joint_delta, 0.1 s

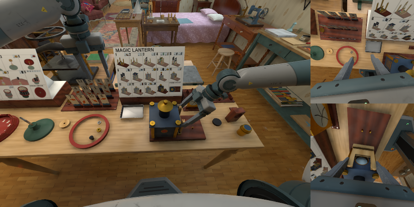R joints 108 59 -123 132 -83 43 157, 453 -173 134, 2 50 -87, -100 4 0, 103. L joints 102 41 -83 103 -78 103 -106, 585 217 312, 0 0 -100, 18 -98 0, 68. Torso joints 708. Base. Camera 133 -7 621, 65 -5 -76, -8 -100 0

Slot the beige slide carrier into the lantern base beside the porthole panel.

R498500499500495498502490 B500500500
